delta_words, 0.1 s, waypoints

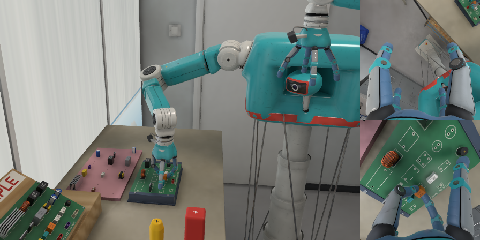R -45 606 1057, 0 100 3, 99 1 -12, 12, tips 0 -12 123, 88 0 116, 0 13 124, -88 0 115. L 349 209 905, 0 100 0, -98 0 19, 126, tips 0 73 123, 73 0 123, 0 -73 123, -73 0 123. Base. Camera 1512, 1 35 94, 100 -2 0

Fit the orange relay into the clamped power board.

R left 1 down 5 close 12t500503499i503500497m500494498r500500500 L right 0 B500500500
